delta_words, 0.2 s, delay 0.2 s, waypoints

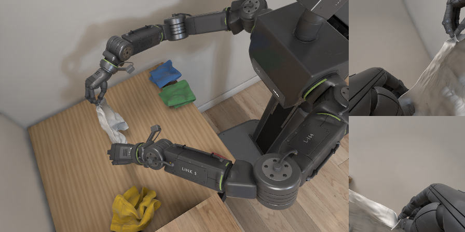R -329 684 450, -18 86 -48, -71 -45 -54, 0, tips 12 40 102, 18 46 105, 2 47 104, -11 42 102, -23 43 92. L -246 730 282, -36 89 28, 93 37 3, 0, tips 12 -38 102, 19 -48 105, 4 -47 104, -11 -43 102, -23 -45 92. Base. Camera 1802, -8 87 48, 100 9 0

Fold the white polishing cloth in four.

R left 24 down 22 near 8 tipaway 1 ccw 2t506526483i498481491m501491496r500501500l500500500 L left 6 up 22 near 18 tipnear 2 ccw 13 tipleft 4t503487494i499511496m500502499r500498500l500499500 B500500500
